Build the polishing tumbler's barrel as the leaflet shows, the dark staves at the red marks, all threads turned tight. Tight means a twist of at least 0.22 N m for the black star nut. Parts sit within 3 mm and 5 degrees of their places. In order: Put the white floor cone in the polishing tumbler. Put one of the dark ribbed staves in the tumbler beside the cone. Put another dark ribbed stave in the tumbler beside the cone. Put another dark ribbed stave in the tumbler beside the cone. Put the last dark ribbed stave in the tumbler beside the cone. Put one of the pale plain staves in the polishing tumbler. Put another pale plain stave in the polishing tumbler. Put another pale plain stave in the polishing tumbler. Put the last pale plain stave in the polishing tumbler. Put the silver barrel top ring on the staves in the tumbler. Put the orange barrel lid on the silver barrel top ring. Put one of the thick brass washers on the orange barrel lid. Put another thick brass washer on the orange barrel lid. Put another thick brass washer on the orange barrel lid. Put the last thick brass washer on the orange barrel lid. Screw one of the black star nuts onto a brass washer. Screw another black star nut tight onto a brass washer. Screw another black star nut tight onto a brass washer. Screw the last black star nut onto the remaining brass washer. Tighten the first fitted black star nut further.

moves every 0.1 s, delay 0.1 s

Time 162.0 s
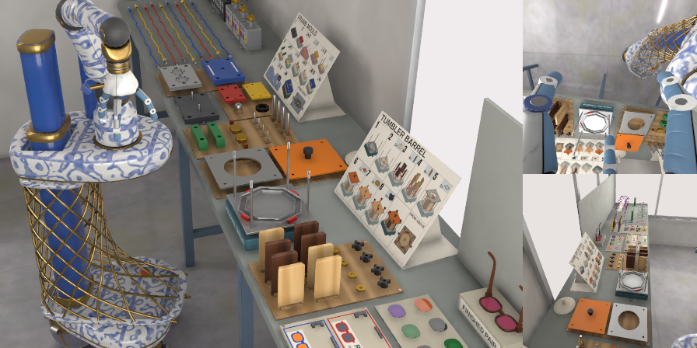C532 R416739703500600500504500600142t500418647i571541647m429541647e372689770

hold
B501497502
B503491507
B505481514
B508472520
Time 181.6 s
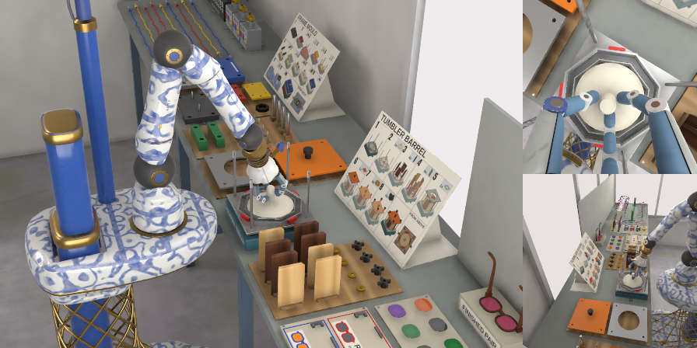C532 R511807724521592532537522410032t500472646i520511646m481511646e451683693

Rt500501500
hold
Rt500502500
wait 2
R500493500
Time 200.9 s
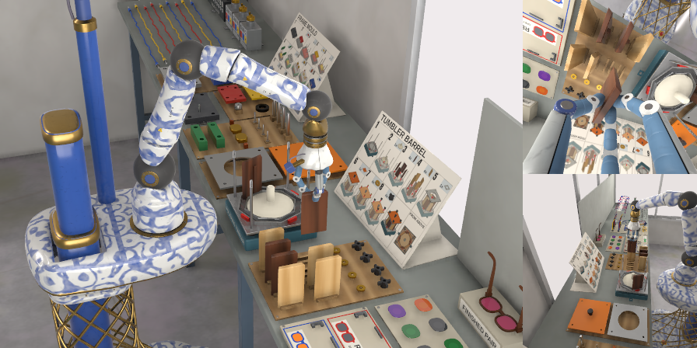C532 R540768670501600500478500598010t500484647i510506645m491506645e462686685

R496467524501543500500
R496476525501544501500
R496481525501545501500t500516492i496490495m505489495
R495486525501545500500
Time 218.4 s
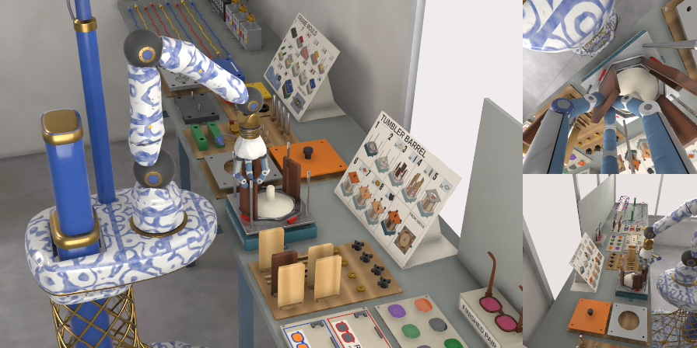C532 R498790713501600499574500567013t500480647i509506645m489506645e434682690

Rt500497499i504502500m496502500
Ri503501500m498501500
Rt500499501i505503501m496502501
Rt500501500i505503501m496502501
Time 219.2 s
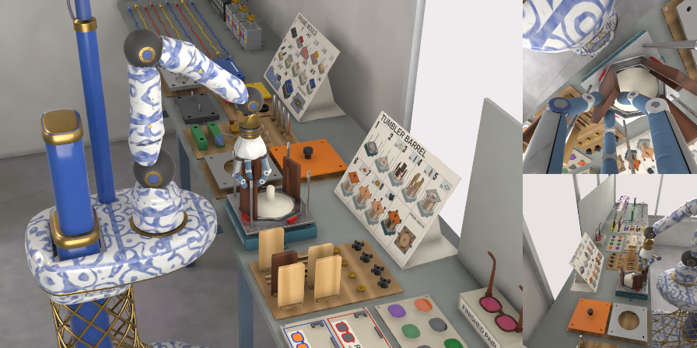C532 R498790713501600499574500567027t500478646i518510646m482510646e434682690

Rm499501500
R500497500t500497500i503502500m497502500
R500492500
R500483499
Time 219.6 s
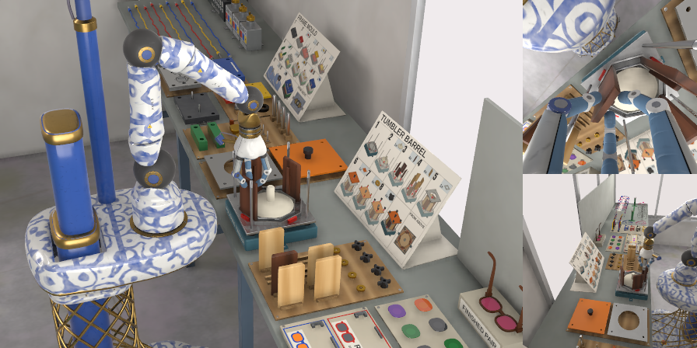C532 R498789713501600499574500567030t500477646i520512647m480512646e434682690

R501472498500499500500
R502465493500496501500
R505463484500492501500
R510473471500486500500
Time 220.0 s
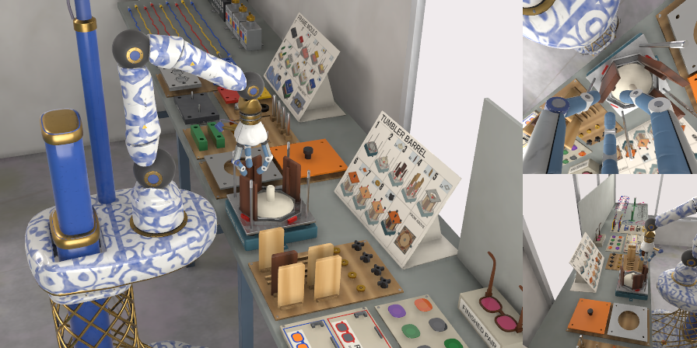C532 R499776710500600500571500570034t500475647i522513647m479512646e428682689

R514490459499479500500
R517503451499475500500
R517512449499474501500
R517516447499473500500
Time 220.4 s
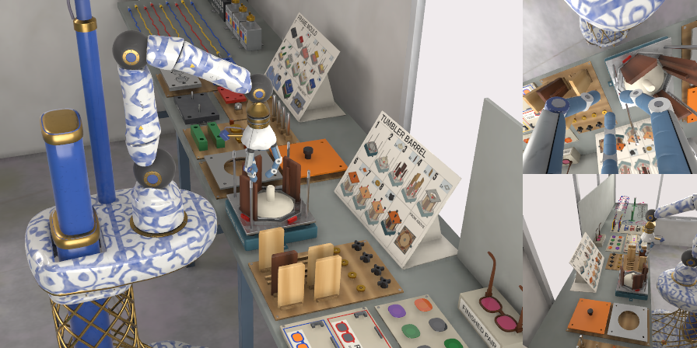C532 R505773692500600500545500589034t500475647i522513647m479512646e428682688

R518517447499473500500
R517517446499473500500
R518517446499472499500
R517518448499473499500
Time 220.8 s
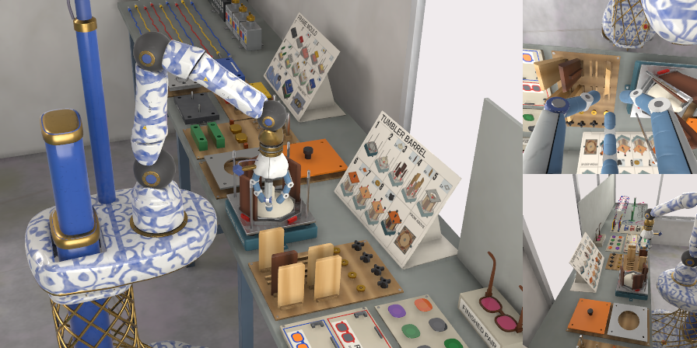C532 R514780669500600501505499600034t500475647i522513647m479512646e441682686

R516518450499475500500
R513520458499479500500
R509525471499485499500
R505525484499492499500
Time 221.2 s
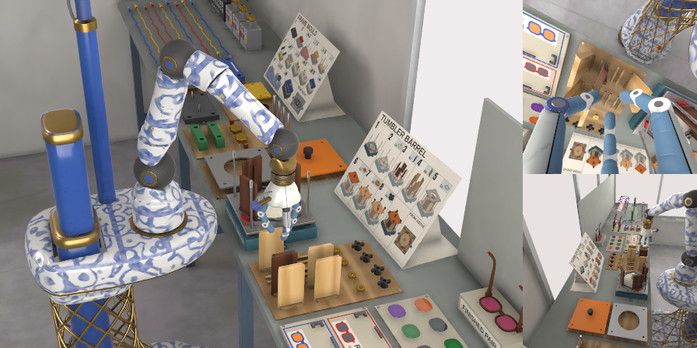C532 R520789650500600501471499596034t500475647i522513647m479512646e457685682

R502519493499497500500
R500511498
R500505500
hold
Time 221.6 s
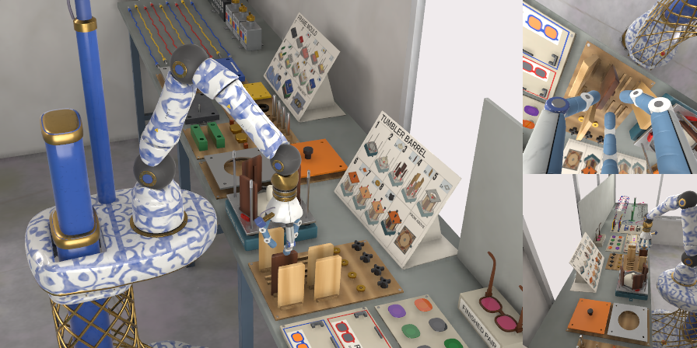C532 R521796647500600500466500594034t500475647i522513647m479512646e463687680

hold
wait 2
R500504500
R500508500500499499500
R500513501
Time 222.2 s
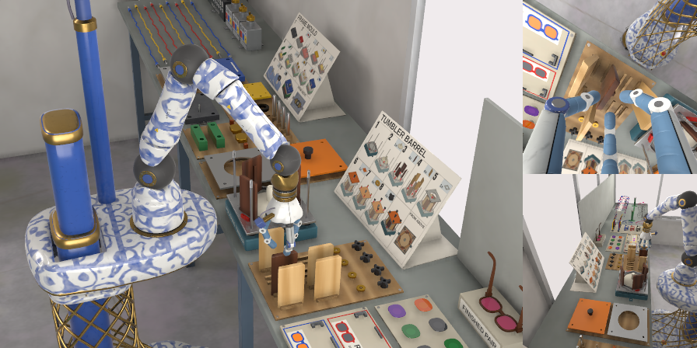C532 R522797647500600500466500594034t500475647i522513647m479512646e464687680

R500516500
R500514500
R500509500
R499504500
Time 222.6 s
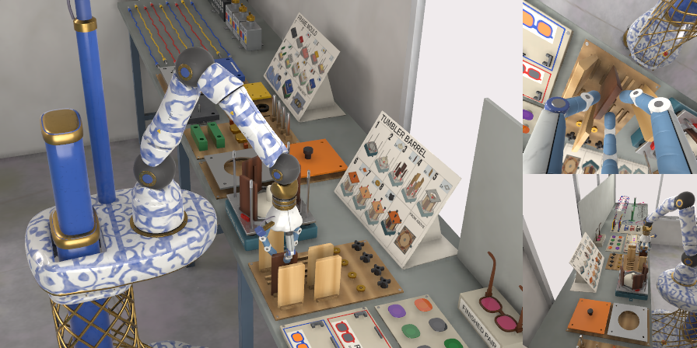C532 R522803647500600500466500594034t500475647i522513647m479512646e467688679

R500501500
hold
Rt500503500i497498500m502499500
R500500500t500505500i495497500m504498500
hold
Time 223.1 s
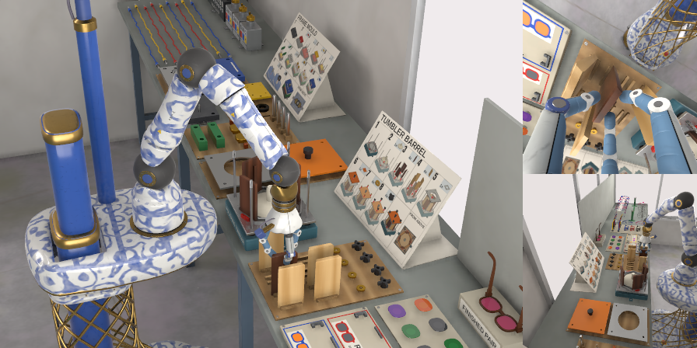C532 R522804647501600500466500594031t500477647i521512647m479512646e468689678

Rt500505500i495497500m504497500
Rt500505500i495497500m504497500
R500500500t500505500i495497500m504497500
Rt500505500i495497500m504498500
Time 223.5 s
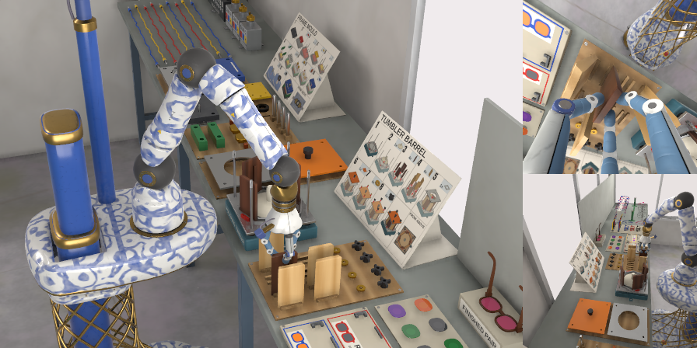C532 R522804647501600500466500594019t500483647i515509647m484509647e468689678

Rt500499500i500500499m505497500
hold
Rt500499499m505496499
Rt500503499i499498500m502498499
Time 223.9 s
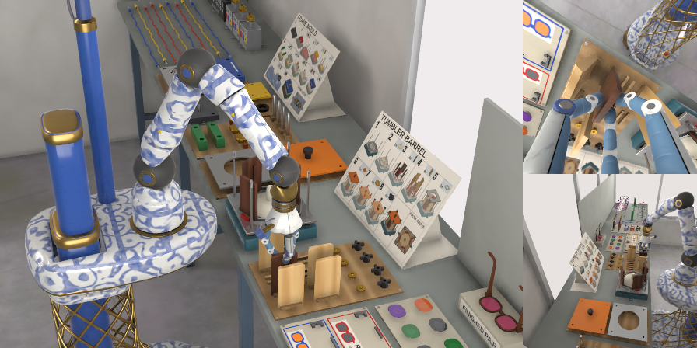C532 R522804647501600500466500594017t500482647i514509646m488508647e468689678

Rt500509497i492495497m506496496
Rt500513494i486492493m511493492
Rt500515493i485490491m515490490
Ri489490492m512490492
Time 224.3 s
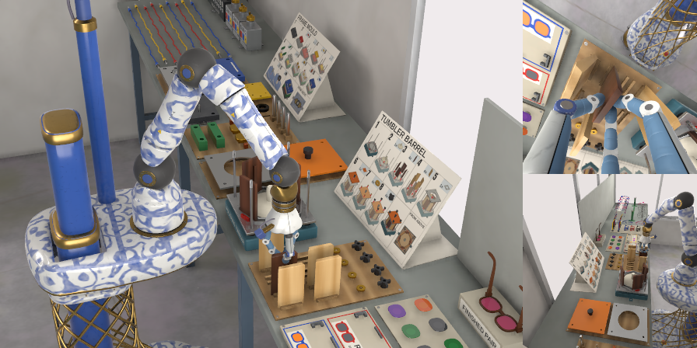C532 R522804647501600500466500594010t500484646i509507645m491507645e468689678

Rm512489492
Rm511489492
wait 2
R500494500
R500486500
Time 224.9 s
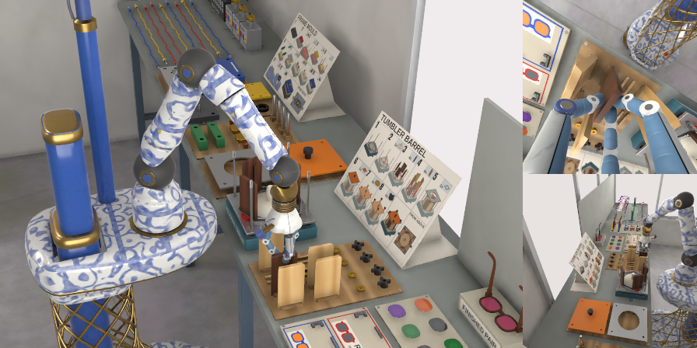C532 R522804647501600500466500594010t500484646i510507645m492507645e468689678

R500475501i489489492m510488492
R500465503
R500456510500498500500
R501451518500497500500
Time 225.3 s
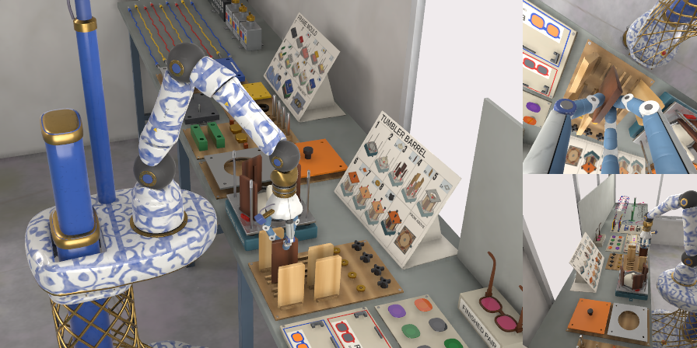C532 R522791648501600500465500594010t500484647i509507645m491507645e462686680

R502454529500495501500i490489492
R503461538500493501500
R504471547501491501500m509488493
R504480553501491501500
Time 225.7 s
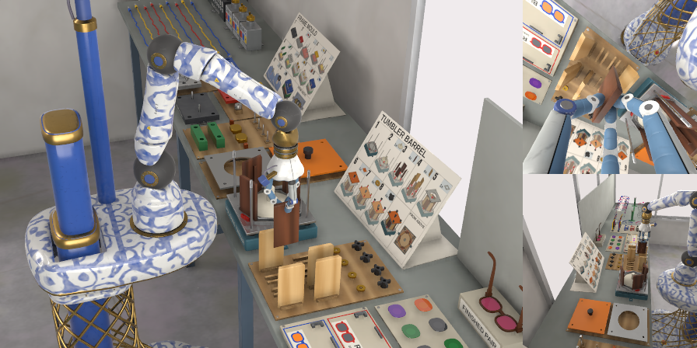C532 R522772663501600499457501590010t500484647i509507645m491506645e449683684

R504487557500490500500
R504492558500490500500i491488493
R504495558501490501500
R504499557501490500500
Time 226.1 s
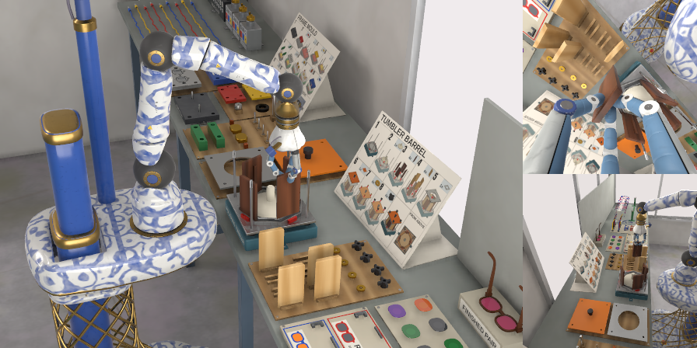C532 R523767688500600499444501583010t500483647i509507645m491506646e445682688

R503510551501491500500m508488493
R503522543501492500500
R503531528501495500500
R501533514501497500500
